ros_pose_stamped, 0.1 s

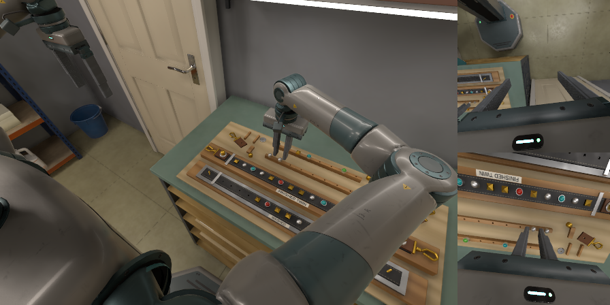R 634 -135 65, 0 0 -100, 7 100 0, 25. L 402 398 333, 0 0 -100, 0 100 0, 128. Base. Camera 118 -285 666, 54 39 -74, 51 -86 -8
right_pose: {position: {x: 0.6341, y: -0.1353, z: 0.0654}, orientation: {x: -0.037, y: -0.999, z: -0.001, w: 0.001}}
right_gripper: {position: 0.0251}
left_pose: {position: {x: 0.4016, y: 0.3982, z: 0.3334}, orientation: {x: -0.001, y: -1.000, z: 0.002, w: 0.001}}
left_gripper: {position: 0.1280}
base: {forward: 0.0000, left: 0.0000, turn_left: 0.000}

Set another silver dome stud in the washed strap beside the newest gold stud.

right_pose: {position: {x: 0.6360, y: -0.1357, z: 0.0614}, orientation: {x: -0.037, y: -0.999, z: -0.002, w: -0.002}}
left_pose: {position: {x: 0.4016, y: 0.3981, z: 0.3334}, orientation: {x: -0.001, y: -1.000, z: 0.002, w: 0.001}}
base: {forward: 0.0000, left: 0.0000, turn_left: 0.001}
